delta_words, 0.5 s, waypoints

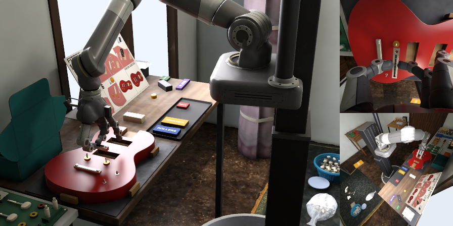R -262 749 1271, -2 100 -3, 42 4 91, 9, tips 0 -20 157, 30 108 170, 0 13 159, -30 95 176. Base. Camera 855, -1 45 89, 100 3 0

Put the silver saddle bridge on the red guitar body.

R right 1 down 22 near 4 ccw 1 tipright 1 close 9t500505497i500500500m500492496r500500500 B500500500
